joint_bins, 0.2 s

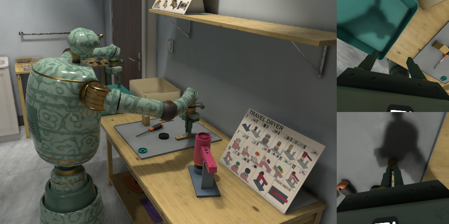R joints 82 27 -75 62 107 -107 60, 621 -224 47, 0 1 -100, 11 -99 -1, 8. L joints 107 64 -86 116 139 -121 105, 440 301 210, 0 0 -100, 19 -98 0, 80. Torso joints 273. Base. Camera -426 -1387 792, 57 73 -38, 80 -60 3

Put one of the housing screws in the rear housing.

131 129 128 130 132 124 131 14 128 128 128 128 128 128 128 186 128 128 128 128
